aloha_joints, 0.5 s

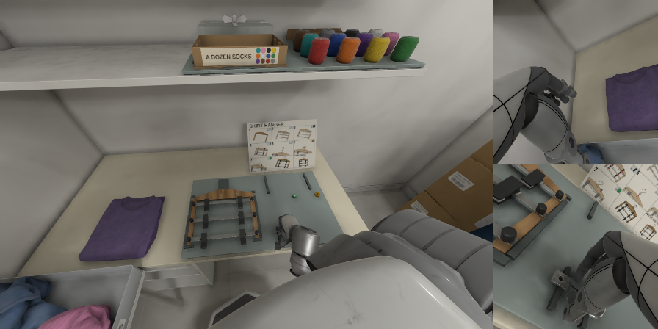R joints -30 34 -31 125 -23 -63 68, 307 -324 787, 0 0 -100, 92 -39 0, 6, tips 17 35 122, 19 67 124, 6 47 80, -11 44 71. L joints 2 76 12 135 65 -82 42, 496 450 1171, 0 0 -100, -100 0 0, 104, tips 9 10 133, 25 -112 135, 6 -113 135, -11 -113 131. Torso joints 835. Base. Head -29 46. Camera 123 -37 1536, 61 -33 -72, -48 -88 0
[0.030, 1.334, 0.212, 2.361, 1.132, -1.429, 0.732, 1.00, 0.009, 0.010, 0.133, 0.025, -0.112, 0.135, 0.006, -0.113, 0.135, -0.011, -0.113, 0.131, -0.530, 0.598, -0.545, 2.184, -0.402, -1.106, 1.189, 0.05, 0.017, 0.035, 0.122, 0.019, 0.067, 0.124, 0.006, 0.047, 0.080, -0.011, 0.044, 0.071, 0.835, 0.000, 0.000, 0.000, -0.499, 0.798]

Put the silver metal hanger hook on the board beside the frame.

[0.029, 1.334, 0.214, 2.362, 1.132, -1.430, 0.732, 1.00, 0.009, 0.010, 0.133, 0.025, -0.112, 0.135, 0.006, -0.113, 0.135, -0.011, -0.113, 0.131, -0.531, 0.597, -0.545, 2.180, -0.405, -1.101, 1.190, 0.00, 0.019, 0.045, 0.122, 0.020, 0.057, 0.124, 0.006, 0.047, 0.080, -0.011, 0.044, 0.072, 0.835, 0.000, 0.000, 0.000, -0.499, 0.798]
